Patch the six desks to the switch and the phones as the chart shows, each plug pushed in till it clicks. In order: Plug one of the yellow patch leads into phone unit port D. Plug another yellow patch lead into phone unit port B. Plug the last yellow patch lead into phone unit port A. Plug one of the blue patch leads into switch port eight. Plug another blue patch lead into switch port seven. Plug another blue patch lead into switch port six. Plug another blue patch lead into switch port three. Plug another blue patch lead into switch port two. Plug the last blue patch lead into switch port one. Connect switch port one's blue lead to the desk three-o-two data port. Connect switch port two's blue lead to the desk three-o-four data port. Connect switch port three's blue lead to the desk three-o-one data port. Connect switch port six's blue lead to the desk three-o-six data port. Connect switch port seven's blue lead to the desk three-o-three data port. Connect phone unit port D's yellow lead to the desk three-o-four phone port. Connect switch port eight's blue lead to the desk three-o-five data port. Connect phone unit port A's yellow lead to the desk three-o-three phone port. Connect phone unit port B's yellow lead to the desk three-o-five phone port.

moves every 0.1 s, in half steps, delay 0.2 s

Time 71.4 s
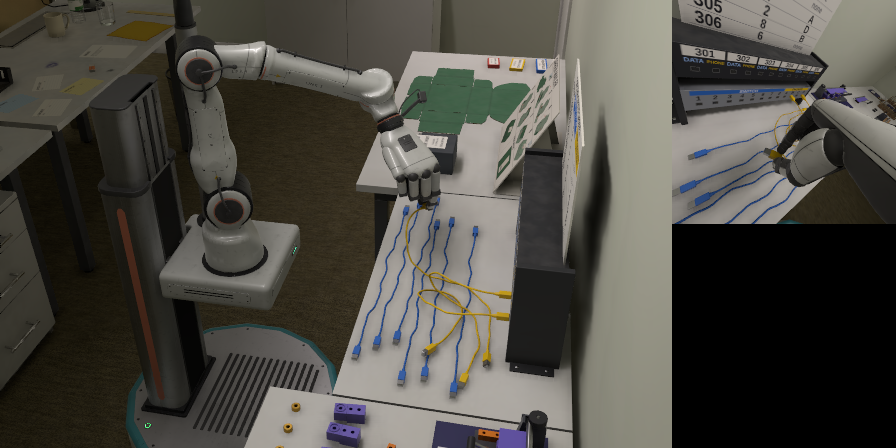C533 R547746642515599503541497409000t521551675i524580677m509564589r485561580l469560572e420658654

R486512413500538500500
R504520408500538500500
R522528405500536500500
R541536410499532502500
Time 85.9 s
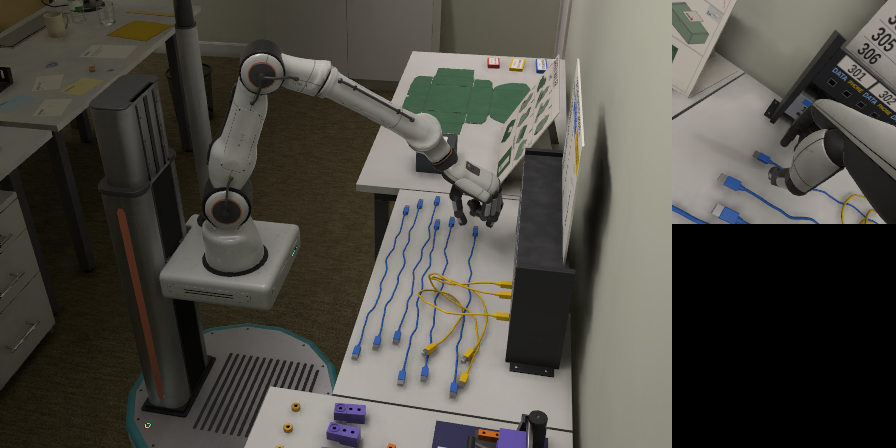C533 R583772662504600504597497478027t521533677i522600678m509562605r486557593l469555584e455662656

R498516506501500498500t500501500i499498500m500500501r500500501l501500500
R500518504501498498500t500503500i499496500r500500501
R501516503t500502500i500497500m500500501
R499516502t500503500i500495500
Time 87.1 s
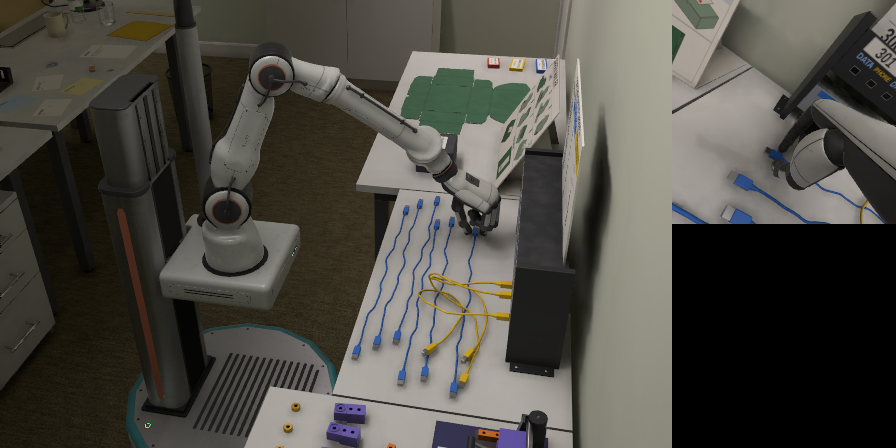C533 R584781665504600505598497480003t522549675i523583676m509562603r486557592l470556582e460664657

Rt501511497m500500496r500501496l501501497
Rt501513496i502488496m501500496r500501496l500501497
Rm500500496r500501496l500501497
Rm500500496r499501496l500501497
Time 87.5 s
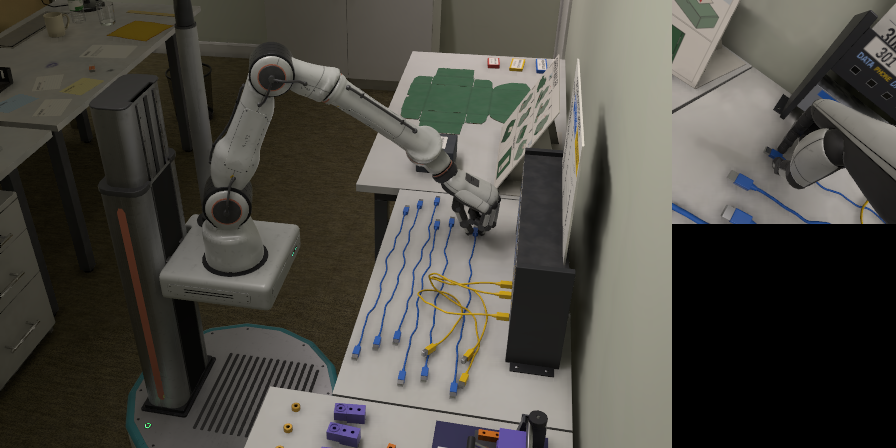C533 R584781665504600505598497480000t522551674i523581676m509562597r486558586l470557577e460664657

Rm500500496r499501497l500501497
R498498499
R498488499i501487496m500502498r500502498
R496474500500502500500
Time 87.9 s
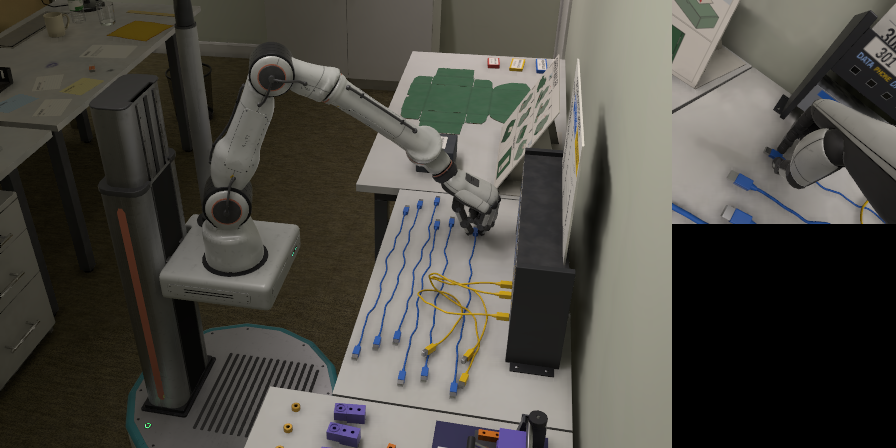C533 R584781665504600505598497480000t522551674i524580676m509562592r486559581l469559574e460664657

R488456497500506500500
R474446496500512500500t502514496m500501499r499501499
R452440493501522498500
R435440490503532499500
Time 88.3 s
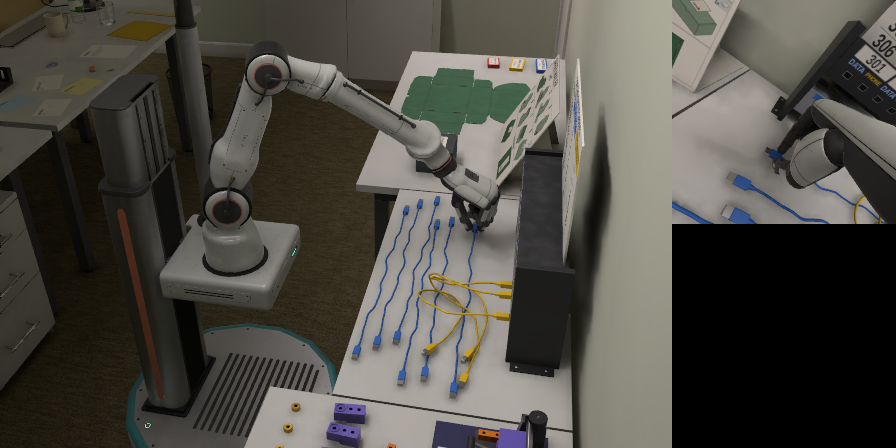C533 R583776665504600505597497478000t522551674i523580676m509564589r486560580l469559573e457663657

R428440487503538499500t502514496i503485495
R427446484501540498500
R433454479501538498500
R440460471502538501500t502516496
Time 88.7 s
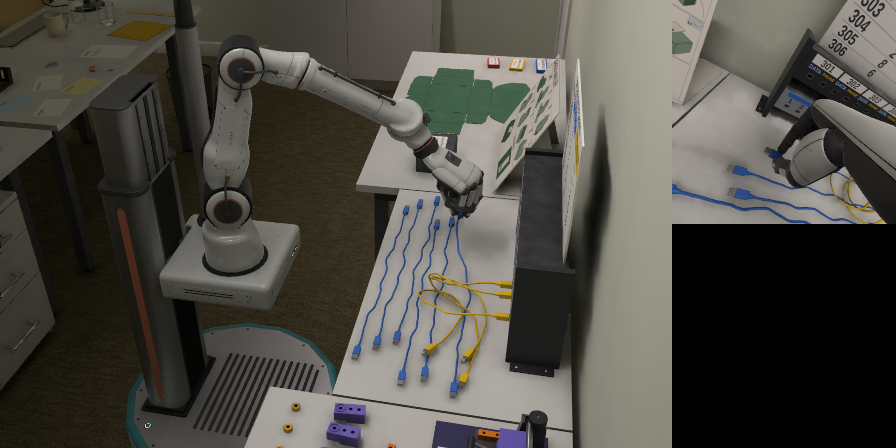C533 R571764663507600506590496457000t522551675i523581677m509564588r485561580l469559572e441658657

R447470464502538501500
R450478459502538501500
R456486451502538501500i502483494
R462492445502538501500t502517494
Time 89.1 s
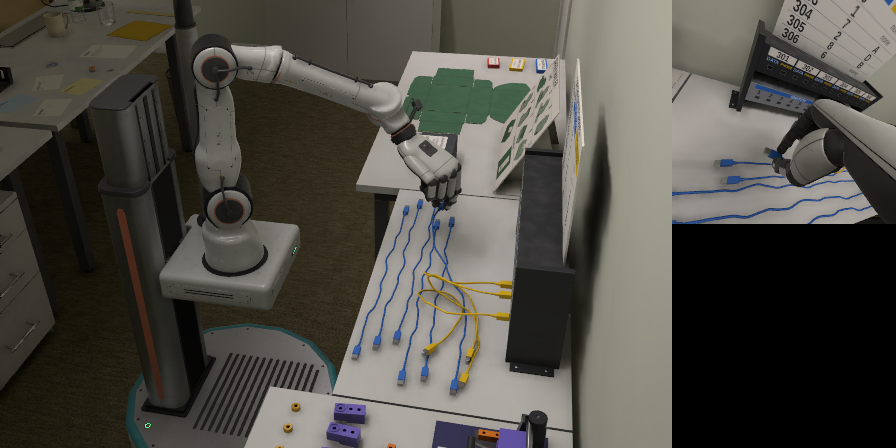C533 R558755657511599505574495433000t522551676i524580677m509564588r485561580l469559572e428657655

R464498441502540501500
R466500441502538501500
R468500439500538500500
R469500437500540500500
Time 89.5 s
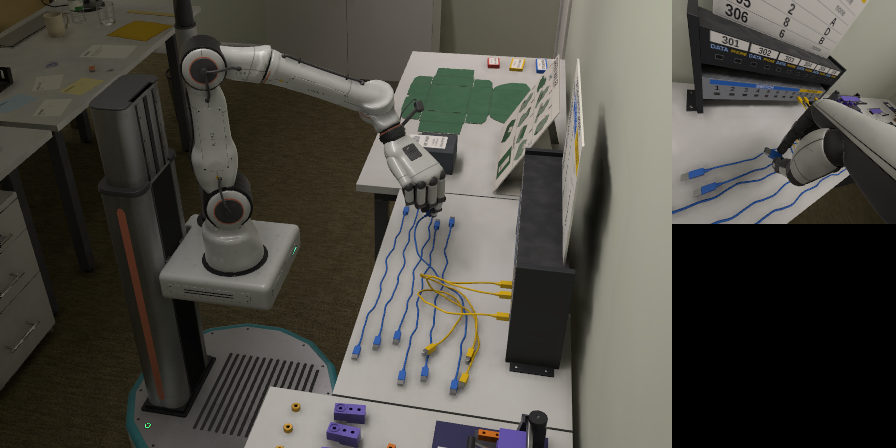C533 R549753646514599504552496414000t522552676i523580677m509564588r485561580l469559572e423657654

R471502437500540500500
R477504436502540501500
R492508431502540501500
R511512427501538498500
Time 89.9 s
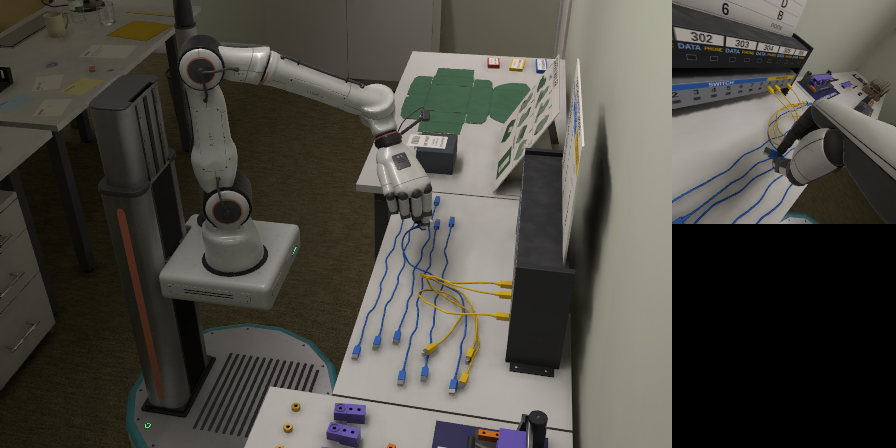C533 R543753633515599501526497403000t522552676i523581677m509564588r485561580l469559572e422657654

R537518424500536500500
R556522422500534500500
R572528425500530500500
R579528432499526497500
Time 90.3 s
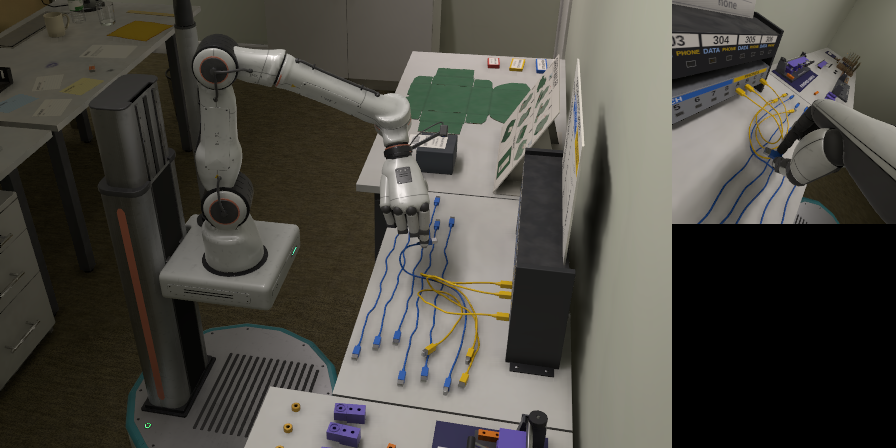C533 R545755618516599499498499400000t522552676i523581677m509564588r485561580l469559572e434658654

R567524447499518497500
R546516465498512499500t503516495
R522506481
hold
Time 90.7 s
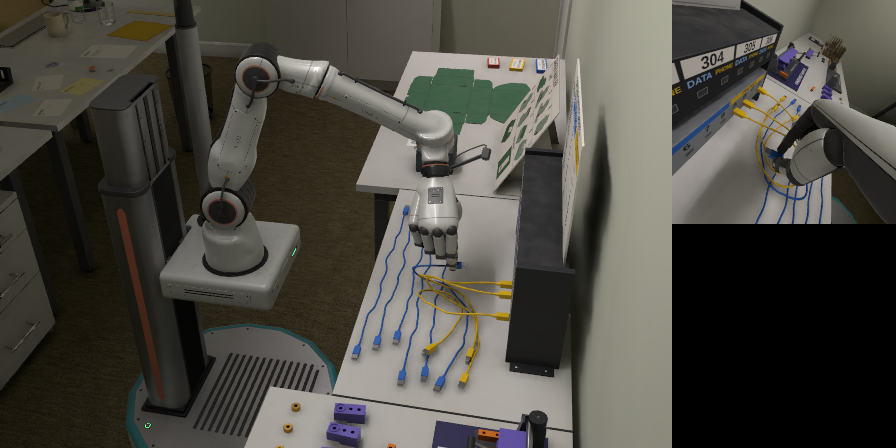C533 R561761603516599497479501402000t522552676i523581677m509564588r485561580l469559572e456662651

hold
R499498502499500497500
hold
R498498499
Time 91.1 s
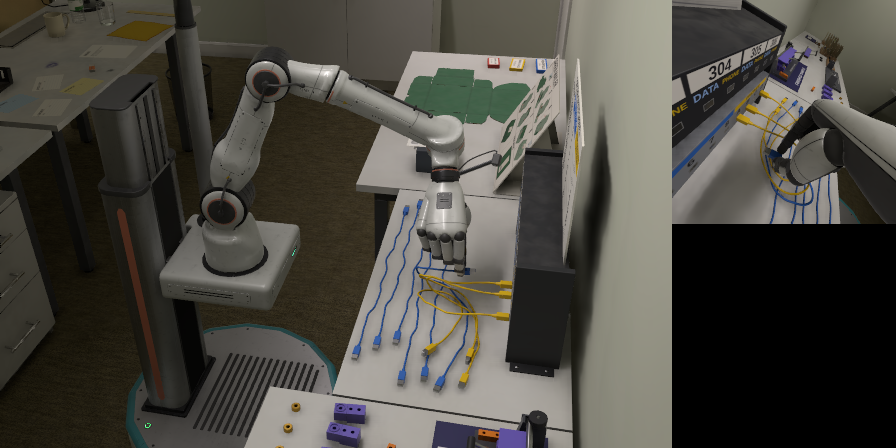C533 R563762601516599496476500403000t522552676i523580677m509564588r485561580l469559572e460664650

hold
hold
R512498496497500501500
R529498492
R549500491494502501500
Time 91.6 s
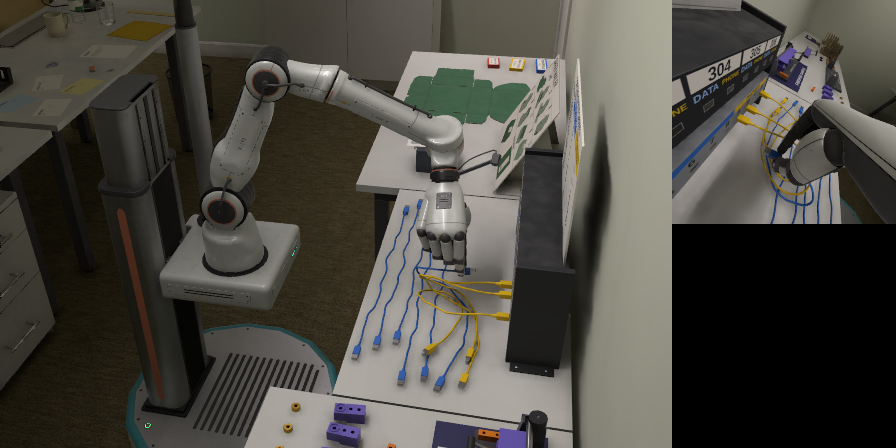C533 R564762601517598496476500403000t522552676i523580677m509564588r485561580l469559572e460664650

R558502487492504502500
R551502487492502502500
R534500491
R515496495497500498500
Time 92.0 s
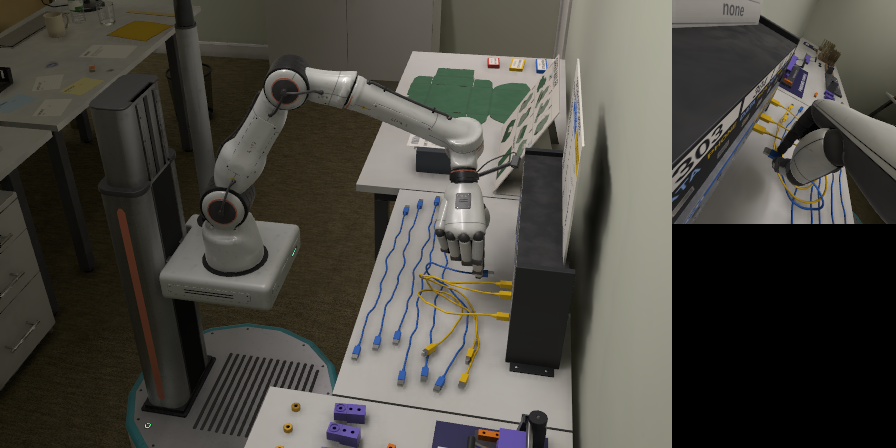C533 R575762598515598491474495403000t522551676i523580677m509564588r485561580l469559572e470669650

hold
hold
R507498497504498498500
R516498494509498496500
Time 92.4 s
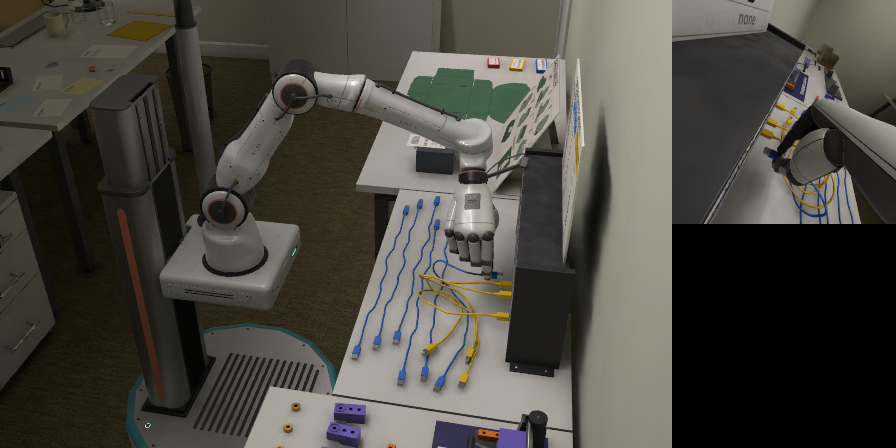C533 R578762597515598489474493404000t522551676i523580677m509564588r485561580l469559572e474671649

R517498492509500496500
R516498494507500497500
R512498496
R509498496
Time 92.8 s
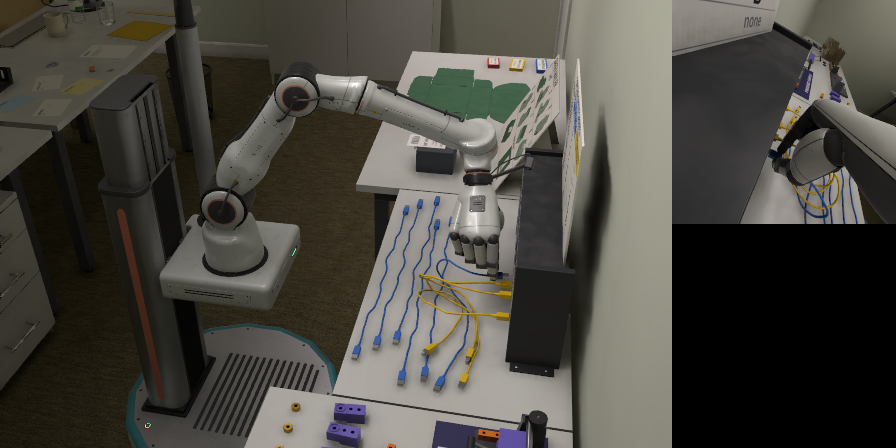C533 R581762596517598494475498403000t522551676i523580677m509564588r485561580l469559572e476672648

R508498498
R508498498
hold
hold
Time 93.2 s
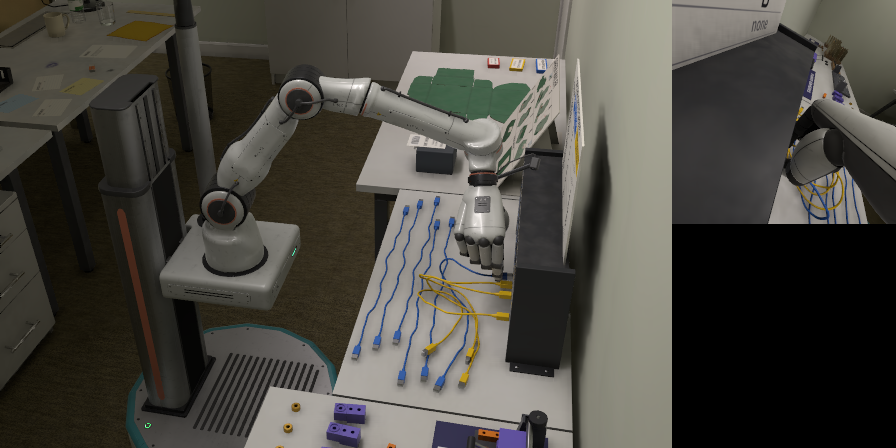C533 R584762596517598495475499403000t522551676i523580677m509564588r485561580l469559572e478674647

R504498498t505517494
hold
R506498499
hold
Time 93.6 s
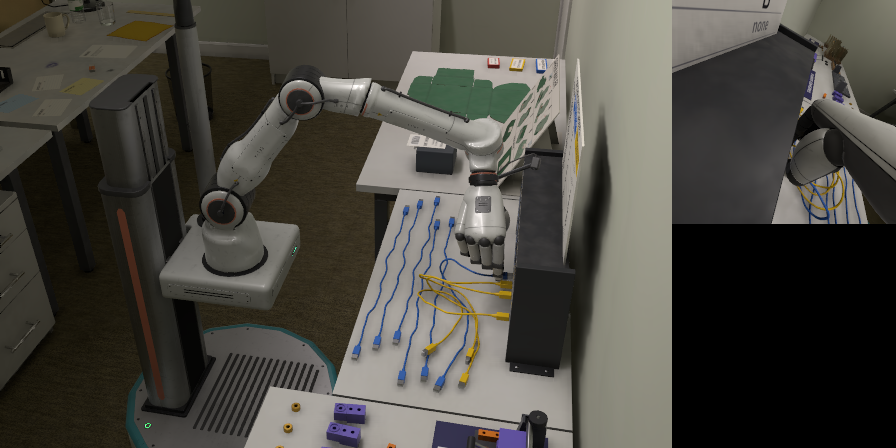C533 R584762596517598495475499403000t521552676i523580677m509564588r485561580l469559572e478674647

R504500498
hold
hold
R496498500
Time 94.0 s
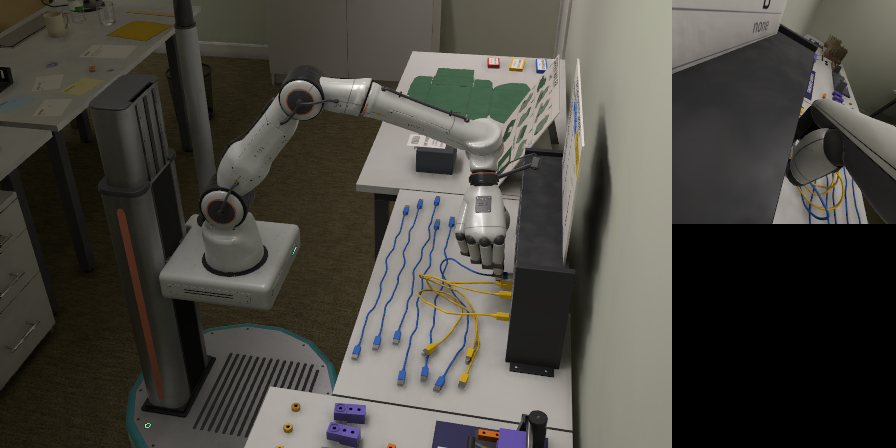C533 R584762596517598495475499403000t521552676i523580677m509564588r485561580l469559572e478674647

R489498502
R491498504
R495498504
R501498503
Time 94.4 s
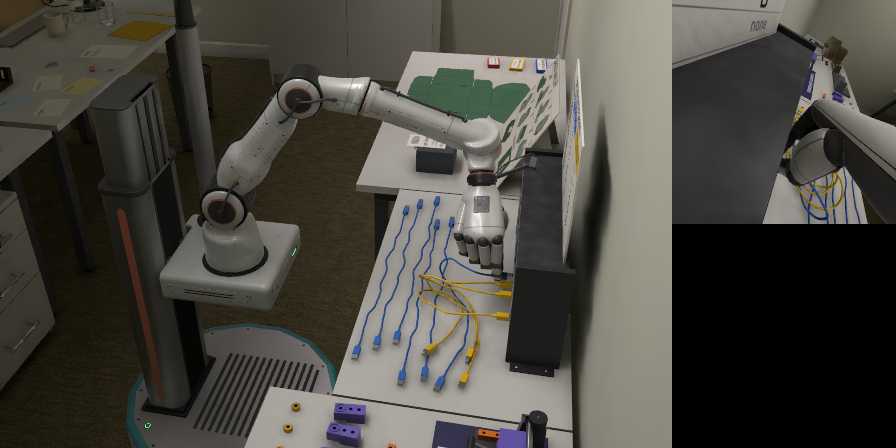C533 R583762596517598495475499403000t523551676i523580677m509564588r485561580l469559572e477673647

R504498500
R506498499
R506498499
R504498498
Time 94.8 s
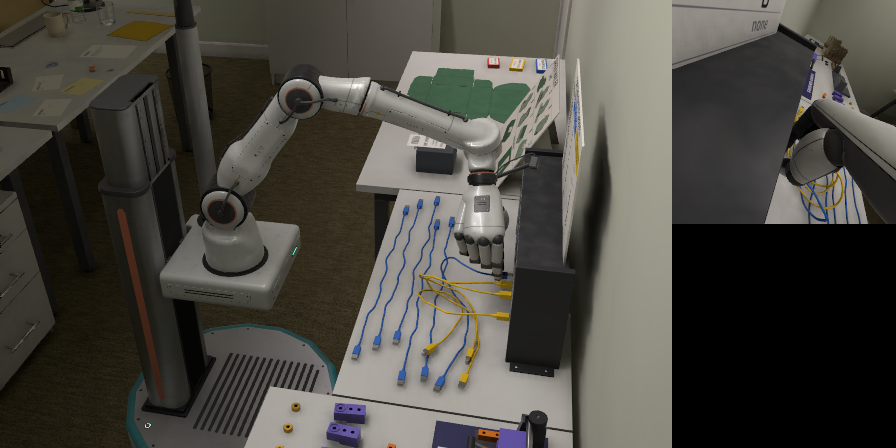C533 R584762596517598495475499403000t523552676i523580677m509564588r485561580l469559572e477673648

hold
hold
hold
R503500499
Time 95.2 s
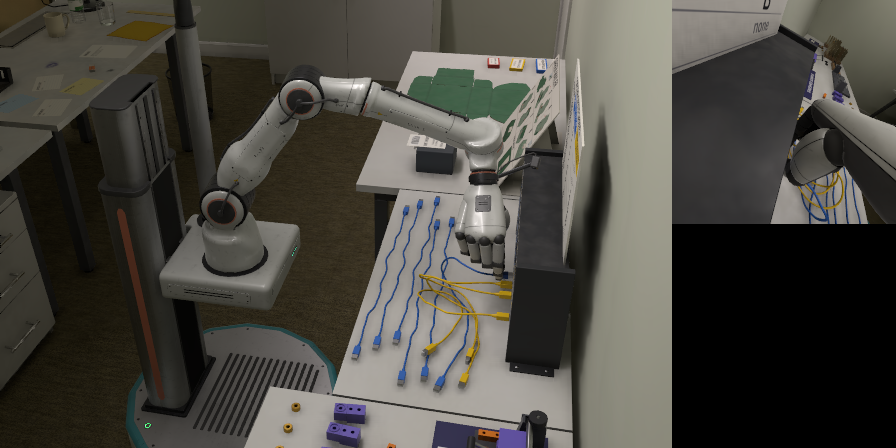C533 R584762596517598495475499403000t523552676i523580677m509564588r485561580l469559572e478674647

R504500498
hold
hold
hold
R496498500
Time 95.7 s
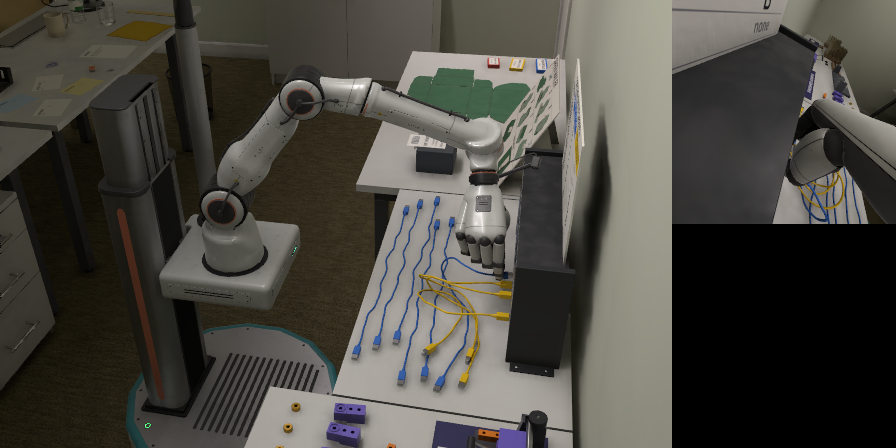C533 R584762596517598495475499403000t523552676i523580677m509564588r485561580l469559572e478674647

R488498500
R488500497
R493498493t501517495
R499496494
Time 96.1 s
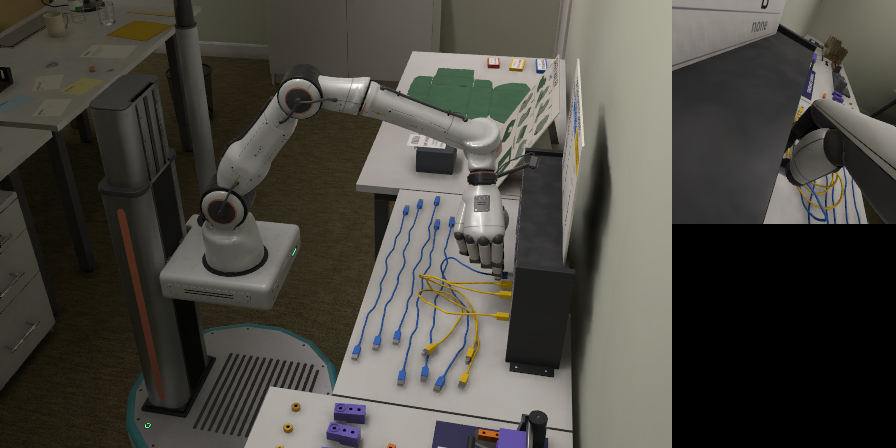C533 R583762596517598495475499403000t524552676i523580677m509564588r485561580l469559572e477673648

R502498497
R504500498
R507498497
hold
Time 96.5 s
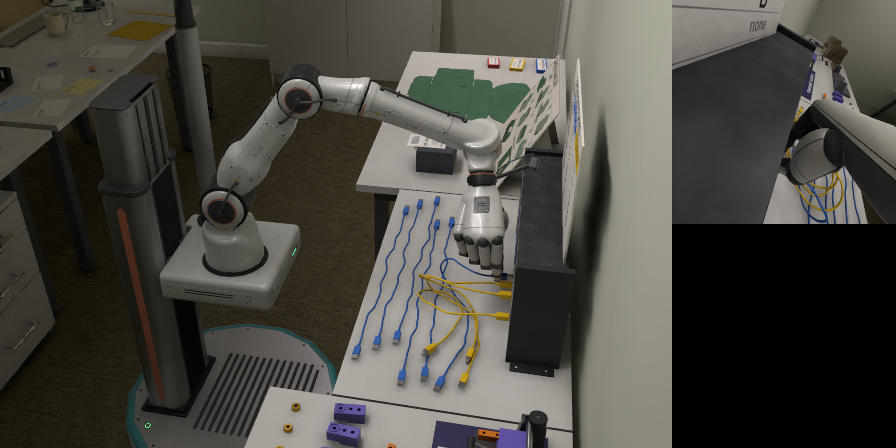C533 R583762595517598495475499403000t523552676i523581677m509564588r485561580l469559572e477673647

hold
hold
R497498501
R492498502
R492496505
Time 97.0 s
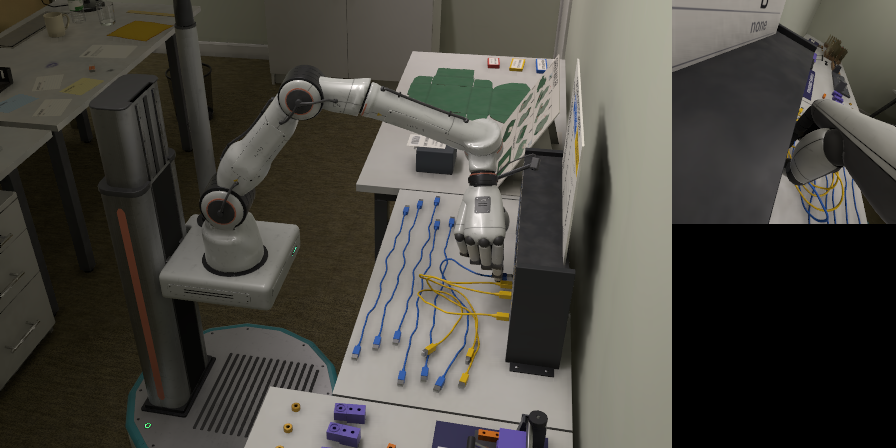C533 R584762595517598495474499403000t521552676i523581677m509564588r485561580l469559572e478674647

R497494505
R501494503
R503496499
R506498499
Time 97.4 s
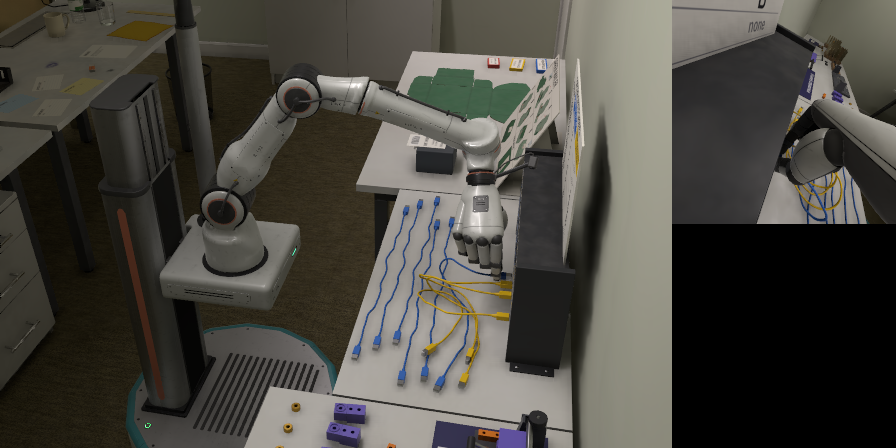C533 R583761596517598495475499403000t523552676i523581677m509564588r485561580l469559572e477673647

R507498497
hold
hold
hold
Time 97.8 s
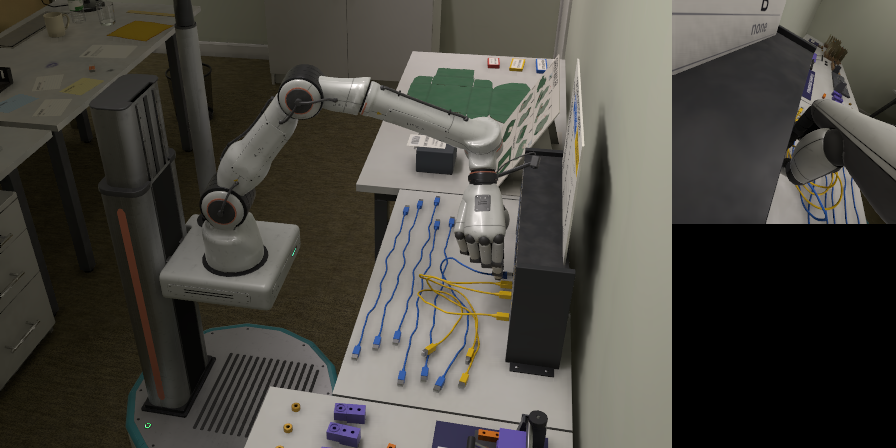C533 R584761596517598495475499403000t522552676i523581677m509564588r485561580l469559572e478674647

R497498501
R492498502
R492502502
R494506501
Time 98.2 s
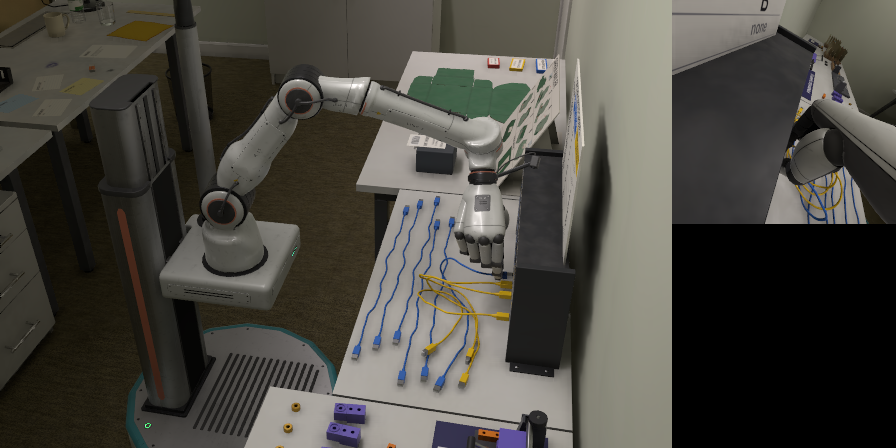C533 R584761596517598495475499403000t522552676i523581677m509564588r485561580l469559572e477674647

R500504500
R504500498
R505498496
R504498498
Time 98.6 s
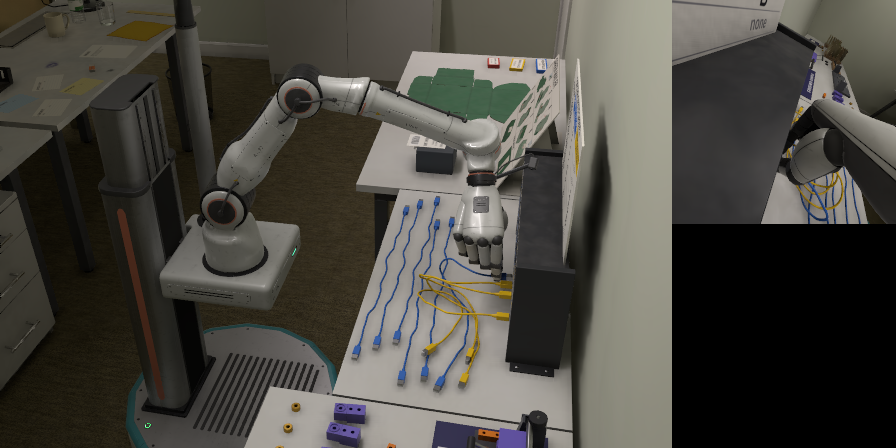C533 R583762596517598495475499403000t522552676i523580677m509564588r485561580l469559572e477673648

R506498499
hold
R503498499t505516495
hold
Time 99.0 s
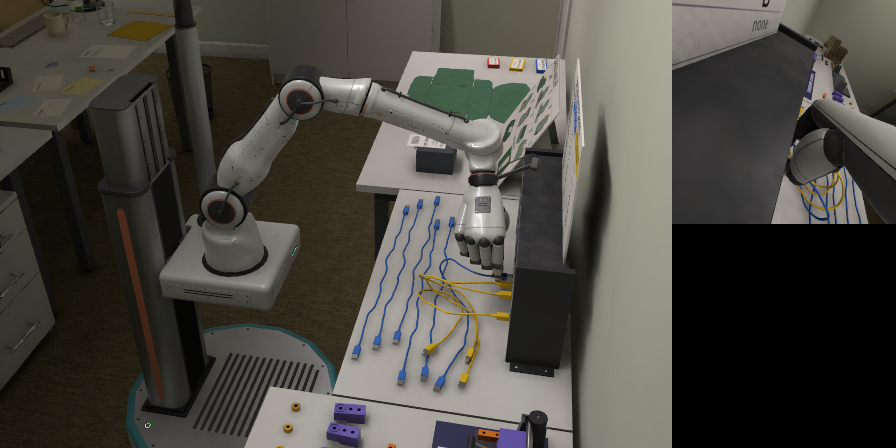C533 R584762596517598495474499403000t521552676i523581677m509564588r485561580l469559572e478674647

R500498500
R489498502
R476496504
R468496506
R470496507t500514495i502487495
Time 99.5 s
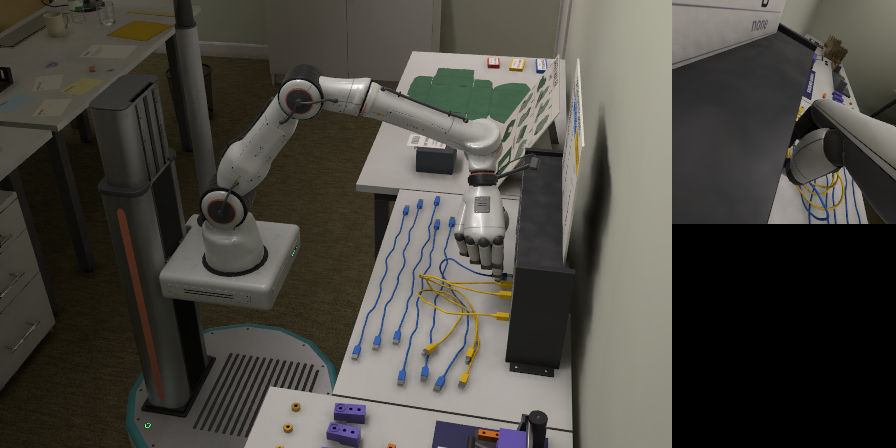C533 R583762596517598495475499403000t523552676i523580677m509564588r485561580l469559572e477673647

R481498504
R493498500499500502500t497495502i498508503m499497517r501496514l501496512
R498498499t498498502i499505503
Rt498499502i499503503l501498510
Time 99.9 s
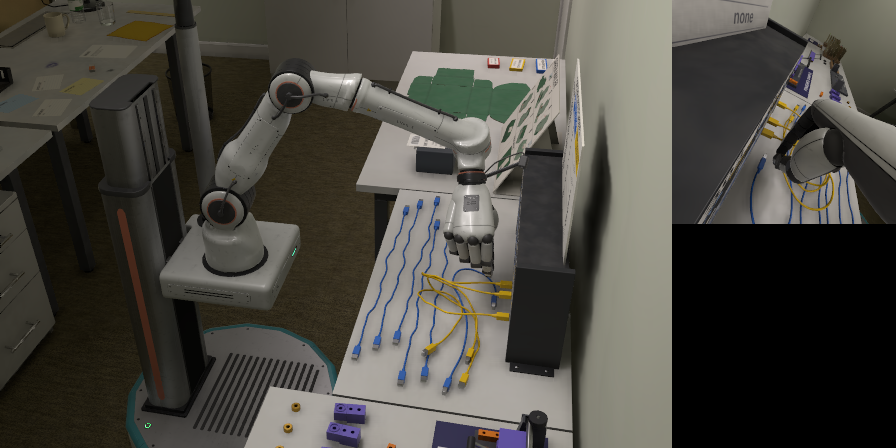C533 R578762597517598495475499403000t524558674i524574675m509564588r485561580l469559572e472670648

Rt499503501i500498501m500501504
Rt500504500i501495500
Rt500505498i501494498m500501500
Rt501511496i502488496m500500497r500500497l500500497
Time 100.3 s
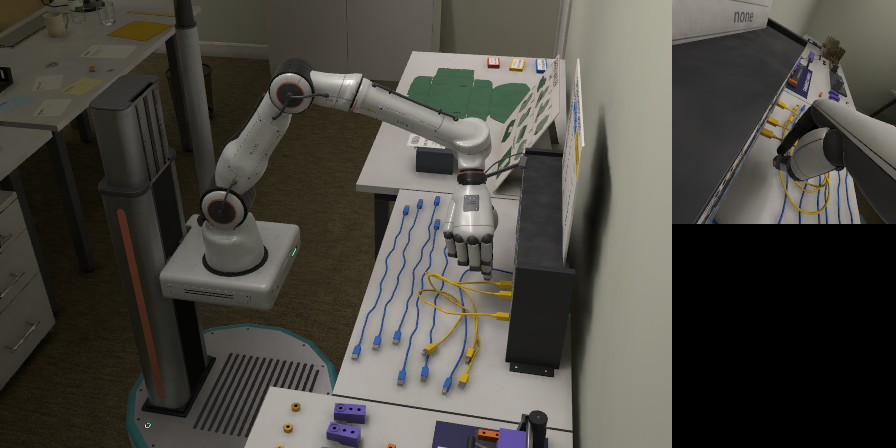C533 R578762597517598494475499403000t521556677i523578679m509561605r486557593l470555585e473670648

R490496512499500497500t501508497i501492497r500500498
R480492532499500494500t500498499i500502499m500500499r500501499l500500499
R479496560496498491500t500488500i498512500m500500502r500501502l500500502
R481508585496498491500t500485501i498514501
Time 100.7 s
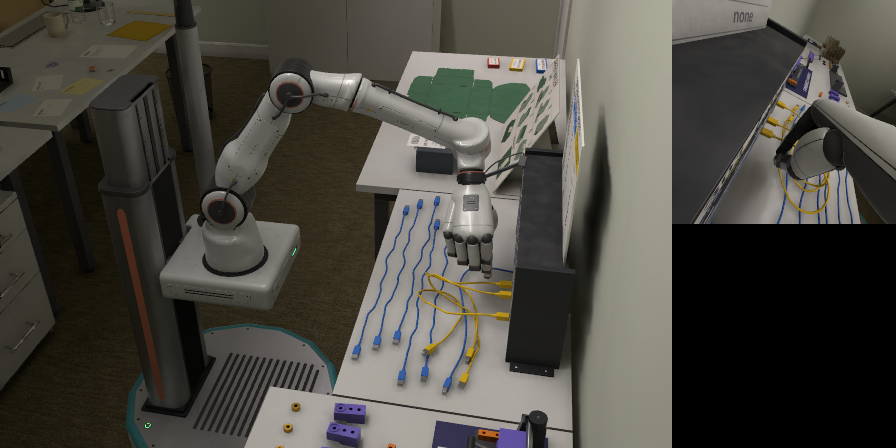C533 R577762598517598494475499403000t522558676i523575678m509562603r486557591l470556582e472670649

R497528598497500493500i498512501
R514544594499500494500
R521546579498498496500
R518532557499498497500
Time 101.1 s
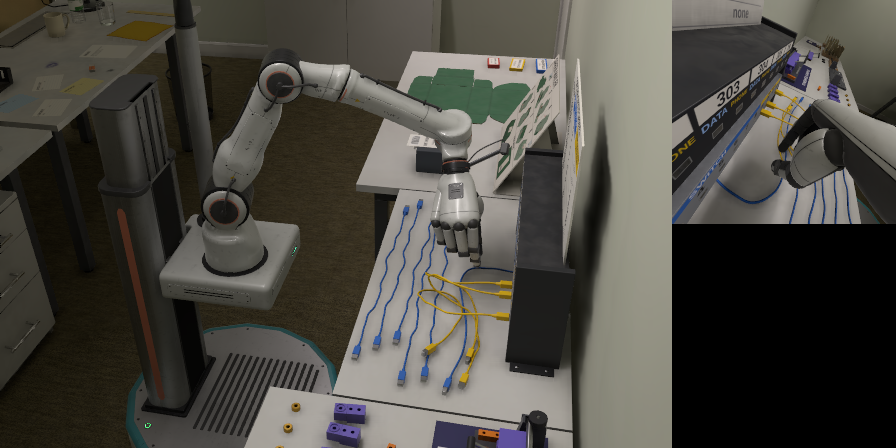C533 R575764614524597492476498403009t521545677i522587678m509562605r486557593l469556584e466667654

R511518535i500501500
R502506511t500501500
hold
hold
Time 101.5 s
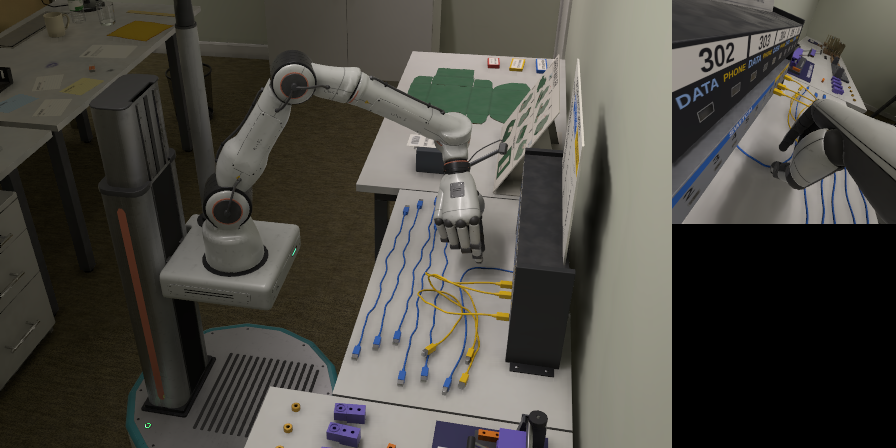C533 R579772628526596490476497403011t522543677i522589678m509562605r486558593l469556584e472670659

hold
hold
Ri500501500
R499498497
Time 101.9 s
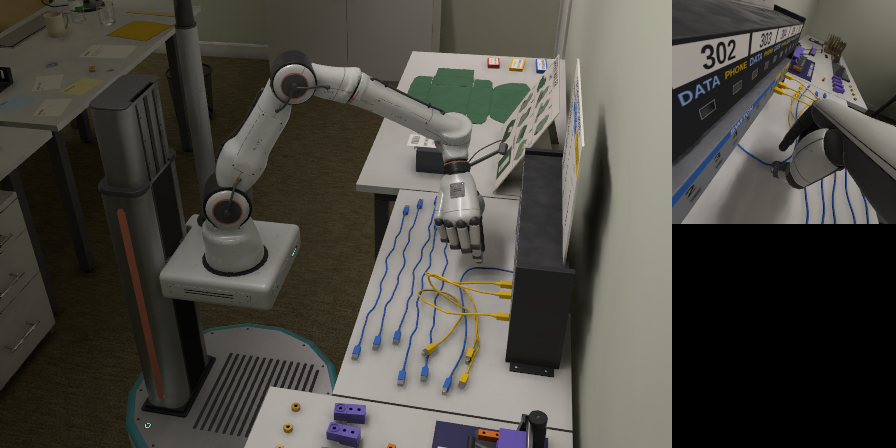C533 R579772628526596491476497403011t522544677i522589678m509562605r486558593l469556584e472670659

hold
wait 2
R503504502499500497500
R510510504
R512516503499502497500
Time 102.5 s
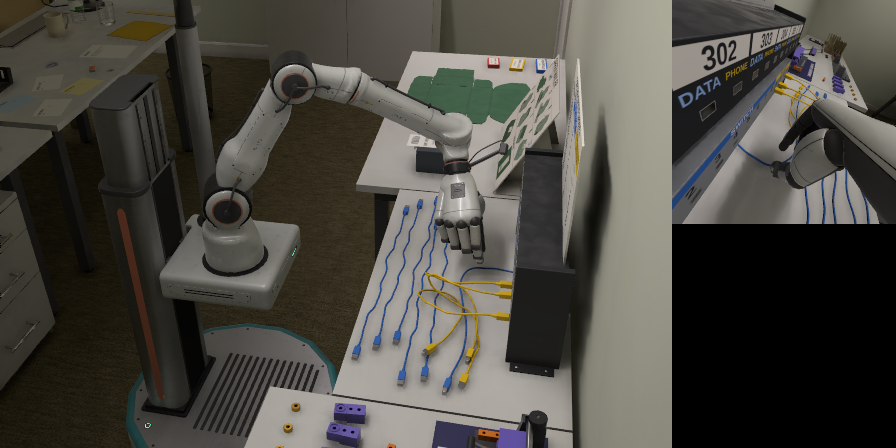C533 R580772628526596491476497403011t522544677i522589678m509562605r486558593l469556584e472670659

R513514501500502496500
R511514502500500496500m499500500
R508514503
R504516500499500497500
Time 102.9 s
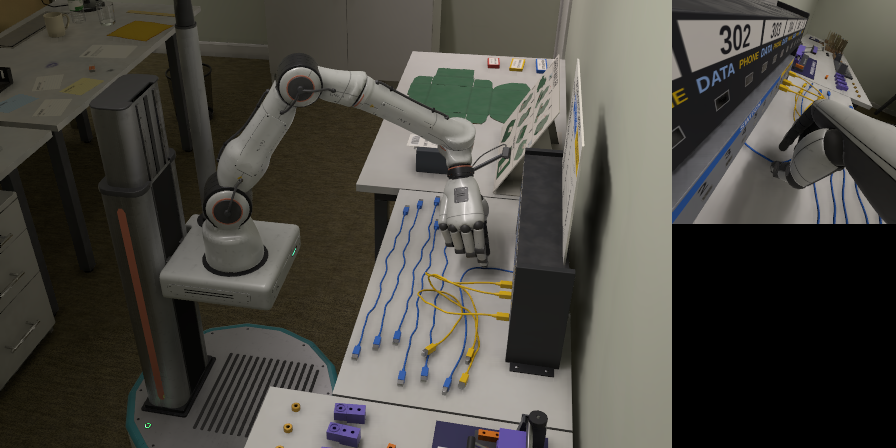C533 R583775629529595491475498403011t522544677i522589678m509562605r486558593l469556584e475672659

R503516499i500501500
R501518498
R501514498
R498506499
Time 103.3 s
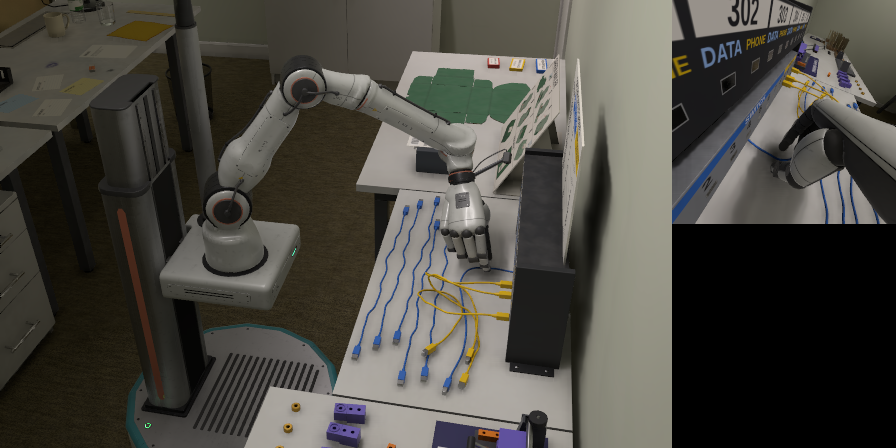C533 R584779629530595490475498403011t522544677i522589678m508562606r486558593l469556584e477673660

Ri501501500
Rm499499500
Rt499499500
Rt499502500i500500501
Rt499504500i500498500
Ri500497500
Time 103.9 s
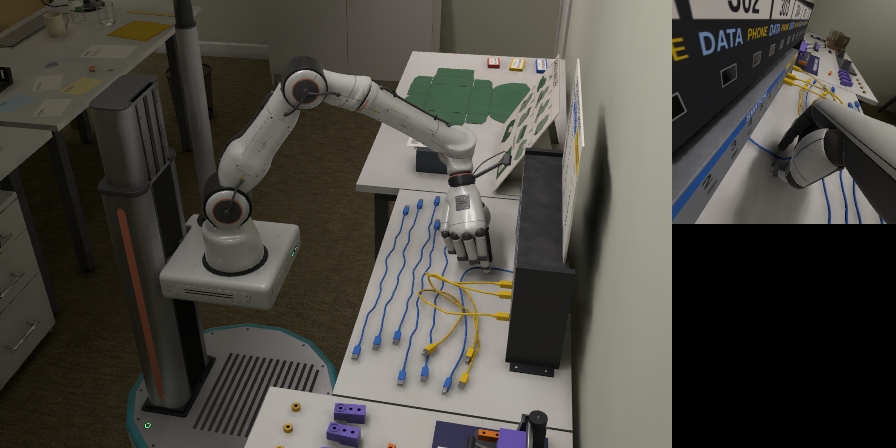C533 R584780629530595491476498403010t522545676i524589678m507562606r486558593l469556584e478673660

Rt500505500i501495500
Rt500505500
Rt499505500i500496500
Rt499506500i500495500
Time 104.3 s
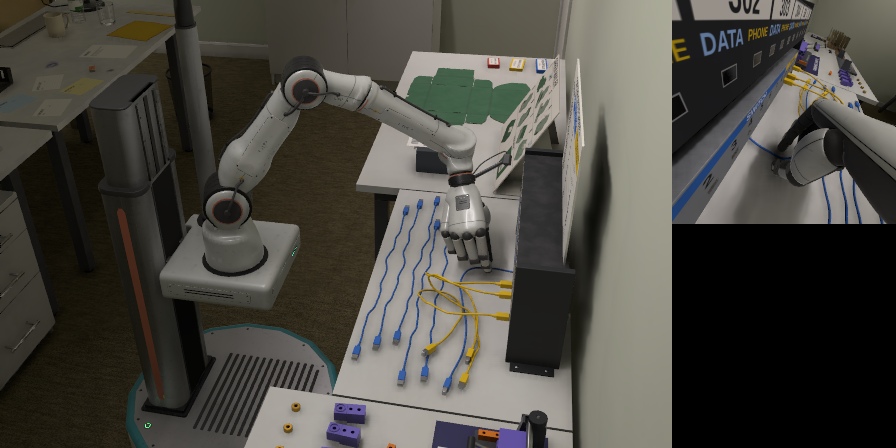C533 R585780629530595491476498403005t522548677i525586678m507561606r486558593l469556584e478673660

Rt499506500
R498504496t499507499i500495500
Rt499507499i500495500
Rt499506499i500495500
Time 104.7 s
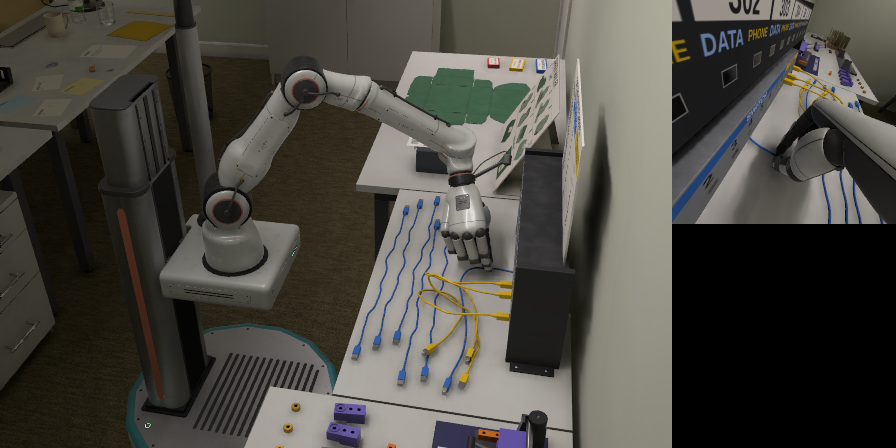C533 R585780629530595491476498403000t522553677i525581679m507561606r486558593l469556584e478673660

Rt499501499i500499499
Rt499506498i500494498m501500498r500500499l501500499
Rt500511496i502489496m501500496r499500496l501501496
Rt500516495i502484495m501500495
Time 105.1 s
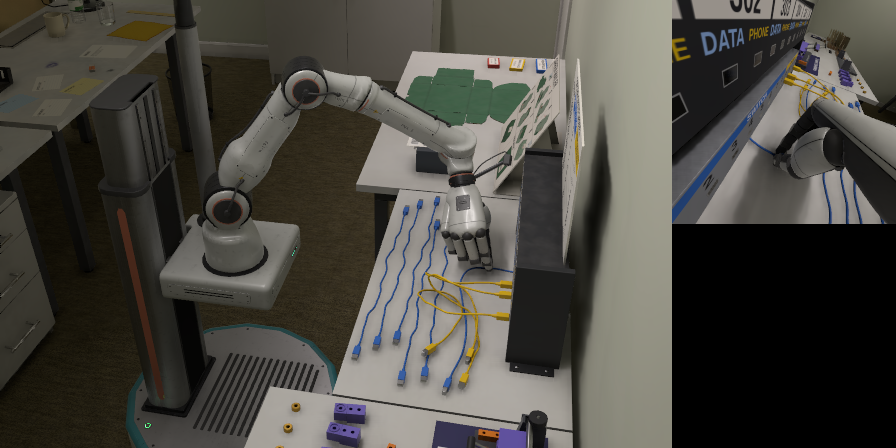C533 R585781629530595491476498403000t523557677i525577678m507561606r486558593l469556584e478674660

R494502498499498502500m501500495r500500496l501501496
R487502501499492502500t500507498i501493498m501500495r500500496l501501497
R475502506500486500500t499502499i500498499m500500496r500501496l501501497
R462500511500476500500t499501499i500498499m500500496r500501496l500500497
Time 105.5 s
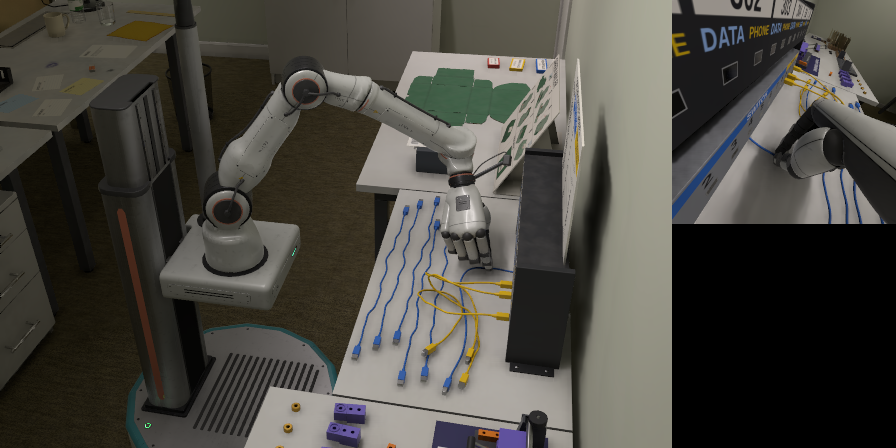C533 R584781629530595491477498403000t523559676i525575678m509562600r486557589l470557580e478674660

R454500513499470502500i500498499m500501497r500501497l500500498
R453500515499468502500t499507497i501492497m500501499r500501499
R453500515500466500500t500513496i502487495m500501499r499501499l500501499
R461500513500466500500t500514496i501486495m500501497r499501497l500501498
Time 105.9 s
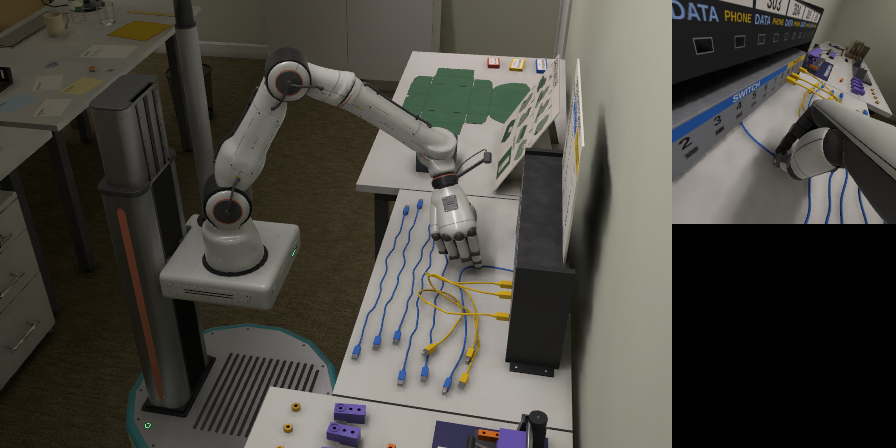C533 R577781632531595496495497400000t523559676i525576678m509562595r486558584l470557576e469668659

R469500511500466500500t500513496i501486495m500501496l500501497
R482500510500464500500m500501496r500501497
R490500508500464500500t500512495i501485494r500502498l500501498
R497500508502464501500t500513495r500502498
